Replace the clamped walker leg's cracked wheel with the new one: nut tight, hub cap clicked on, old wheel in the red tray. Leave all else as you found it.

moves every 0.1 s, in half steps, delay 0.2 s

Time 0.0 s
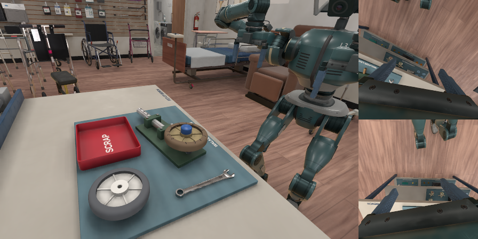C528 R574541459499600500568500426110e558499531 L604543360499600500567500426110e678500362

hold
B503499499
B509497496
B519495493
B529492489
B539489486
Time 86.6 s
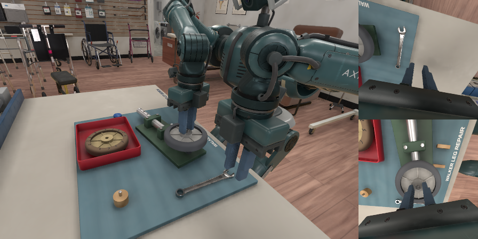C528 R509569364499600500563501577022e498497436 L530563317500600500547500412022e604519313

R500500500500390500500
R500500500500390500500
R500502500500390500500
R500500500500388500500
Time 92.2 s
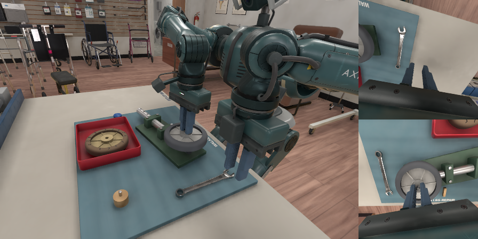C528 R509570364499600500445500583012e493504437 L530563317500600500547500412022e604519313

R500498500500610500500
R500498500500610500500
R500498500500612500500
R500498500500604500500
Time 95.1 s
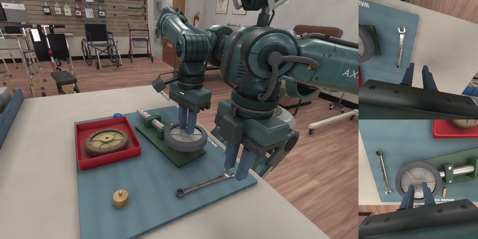C528 R509569364499600500435500576022e492506437 L530563317500600500547500412022e604519313

R500500500500390500500e497508500
R500500500500388500500
R500500500500390500500
R500500500500390500500
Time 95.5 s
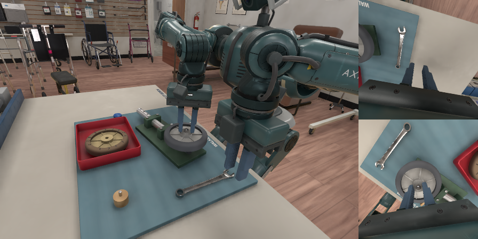C528 R509569364499600500400499496022e491509437 L530563317500600500547500412022e604519313

R500500500500390500500
R500502500500390500500
R500500500500390500500
R500500500500388500500
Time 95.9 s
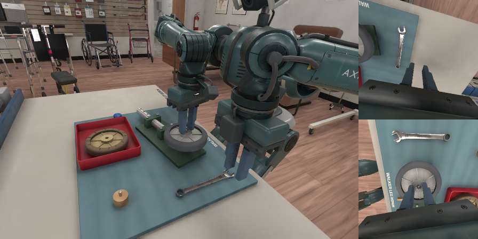C528 R509569364499600500434499425022e490511437 L530563317500600500547500412022e604519313

R500500500500390500500
R500500500500390500500
R500500500500390500500
R500500500500390500500
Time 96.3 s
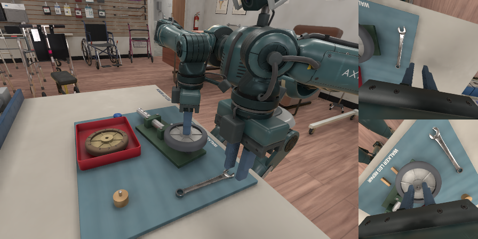C528 R509569364499600500508500400022e489514437 L530563317500600500547500412022e604519313

R500502500500388500500
R500500500500388500500
R500500500501414501500
R500500500501456501500
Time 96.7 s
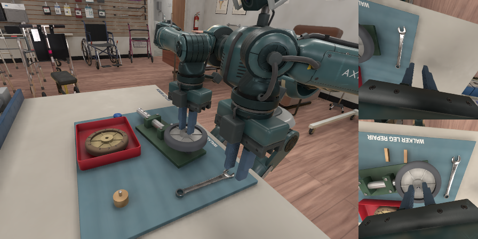C528 R509569364499600500577500437022e488516437 L530563317500600500547500412022e604519313

hold
hold
R500500500500502500478
hold
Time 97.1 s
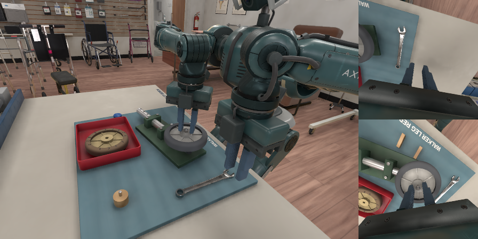C528 R509569364499600500596501472022e489517436 L530563317500600500547500412022e604519313

hold
hold
R500500500500524500500
R500500500500568500500
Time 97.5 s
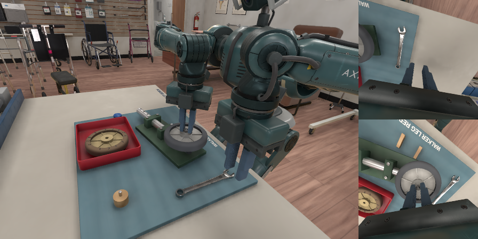C528 R509569364499600500596501471012e489517436 L530563317500600500547500412022e604519313

R500500500500600500500
R500500500500610500500
R500500500500612500500e503486500
R500500500500612500500
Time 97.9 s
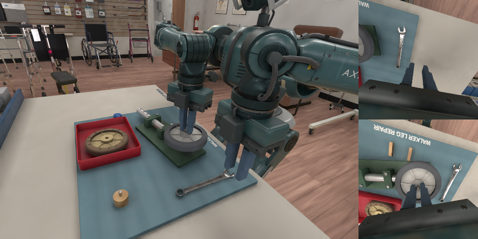C528 R509569364499600500576501435012e489516436 L530563317500600500547500412022e604519313

R500500500499612501500
R500500500499612501500
R499500501500612500500
R499500501500612500500
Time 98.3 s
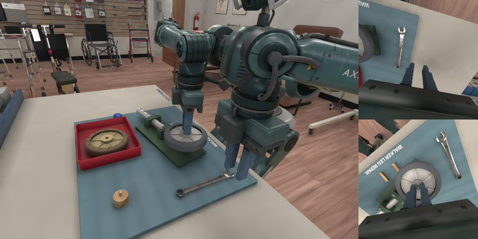C528 R509569364499600500505500400012e489514437 L530563317500600500547500412022e604518313

R499500501500612500500
R499500501500612500500
R499500501500612500500
R500500503500612500500e506480500
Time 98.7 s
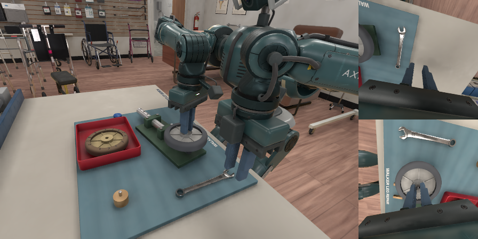C528 R509569364499600500430500428012e490512437 L530563317500600500547500412022e604519313

R501500501500612500500
R501500501500612500500
R501500501500614500500
R501500501500612500500
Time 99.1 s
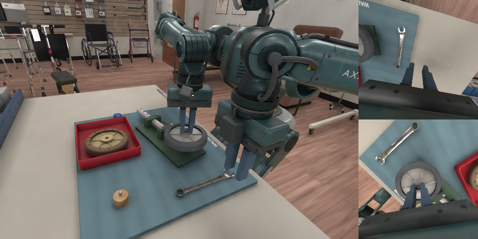C528 R509569364499600500400499501012e491508437 L530563317500600500547500412022e604519313

R501500501500612500500
R501500501500612500500
R501498501500588500500
R501498501500544500500
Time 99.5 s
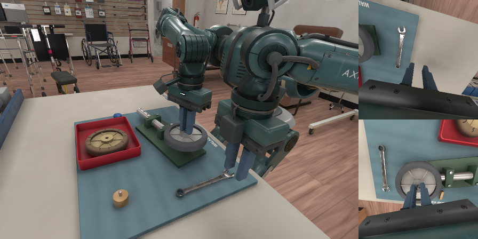C528 R509570364499600499433500574012e492505437 L530563317500600500547500412022e604519313

hold
hold
R501498501500502500511
hold
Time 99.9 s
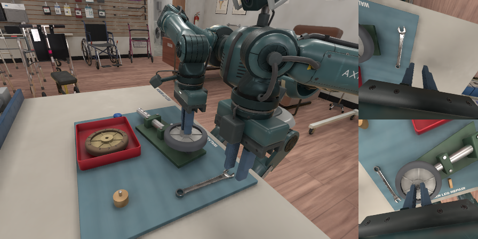C528 R509570364499600500466500594012e493504437 L530563317500600500547500412022e604519313

hold
hold
R500498500500496500500 L498502504
R500480500500476500500 L491504519
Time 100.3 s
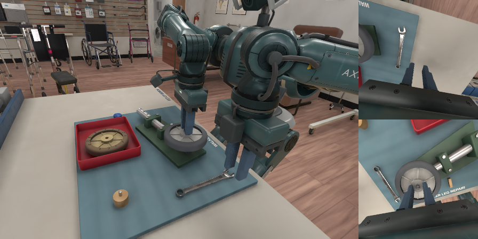C528 R509569364499600500467500594023e493503437 L530563317500600500547500412022e604519313

R497462503500456500524 L479508539
R485464516500444500500 L470510558
R472478532501442499500 L467512567e459486500
R457494551501442499500 L470512561e460484501
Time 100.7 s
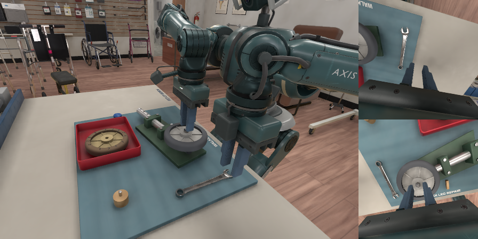C528 R509565364499600500452500588028e493502438 L528564321499600500547500412022e602518313

R450504563500442500500 L477508543
R445508567500442500500 L489506524
R445506567500442500500
R445506567500442500500
